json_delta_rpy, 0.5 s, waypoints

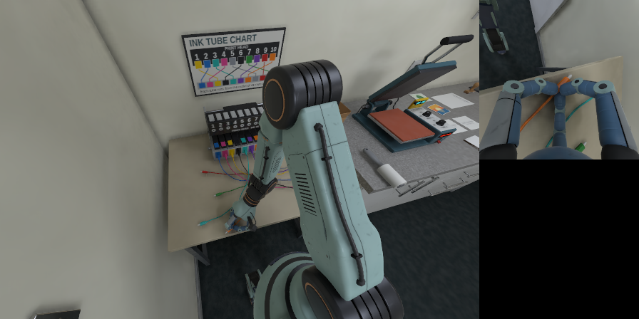R 245 172 858, -27 55 -79, 61 73 30, 5, tips 0 -11 132, 9 5 131, -9 7 132. Base. Head -14 52. Camera 43 191 1556, 60 -15 -78, -25 -97 0

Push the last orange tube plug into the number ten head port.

{"arm": {"position": {"x": -0.2, "y": 0.7, "z": 29.0}, "rotation": {"roll": 0.1, "pitch": 0.1, "yaw": 0.0}, "grip": 0.00, "thumb": {"thumb_x": 0.0, "thumb_y": 5.1, "thumb_z": -3.1}, "index": {"index_x": -5.5, "index_y": -3.3, "index_z": -3.6}, "middle": {"middle_x": 6.3, "middle_y": -5.4, "middle_z": -5.3}}}
